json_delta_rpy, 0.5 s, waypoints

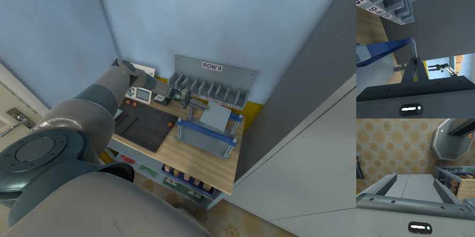R 360 -495 1042, 0 0 -100, 0 100 0, 128. L 682 224 1019, 14 -98 -14, -6 -15 99, 11. Base. Head 34 49. Camera 120 44 1574, 54 37 -75, 56 -83 0

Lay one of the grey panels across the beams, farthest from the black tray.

{"right": {"position": {"x": 0.2, "y": -0.4, "z": -0.4}, "rotation": {"roll": 0.0, "pitch": -0.1, "yaw": 0.0}}, "left": {"position": {"x": 5.6, "y": -40.4, "z": -4.8}, "rotation": {"roll": -0.3, "pitch": -0.6, "yaw": 0.0}, "grip": 0.00}, "head": {"pan": -0.1, "tilt": 0.0}}
